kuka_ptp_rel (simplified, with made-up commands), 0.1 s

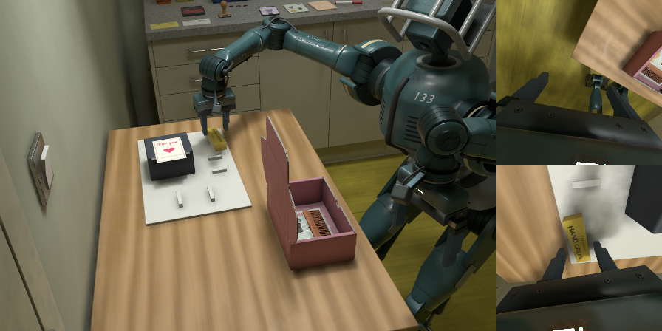R joints 116 59 -113 94 -87 96 -53, 471 -386 58, -3 -21 -98, 99 -10 -1, 52. L joints 145 65 -125 98 -67 103 -151, 404 378 181, 0 0 -100, 0 -100 0, 110. Torso joints 273. Base. Camera 940 852 760, -35 -77 -54, -89 44 -5

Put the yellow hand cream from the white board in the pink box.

R: PTP_REL {A1 -0.74, A2 0.27, A3 -0.21, A4 0.38, A5 -0.50, A6 -0.82, A7 0.25}
